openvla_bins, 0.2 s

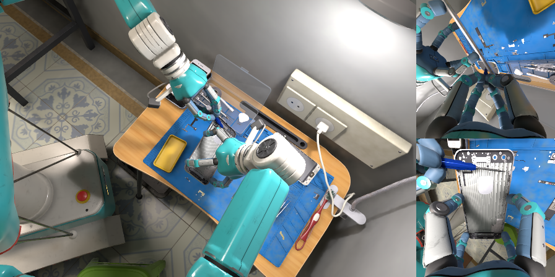R 6 44 686, -54 3 84, 14 99 5, 96, tips 0 -55 124, 53 0 124, 0 54 123, -56 0 124. L 9 -59 688, 55 66 51, -74 10 67, 3, tips 0 8 123, 8 0 123, 0 -8 123, -10 0 123. Base. Camera 785, 5 -36 -93

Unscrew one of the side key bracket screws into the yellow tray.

128 128 128 128 128 128 163 128 128 128 128 128 128 128 128 128 128 128 128 128 128 128 128 128 128 0 128 129 129 129 128 129 128 126 129 128 127 128 128 128 128
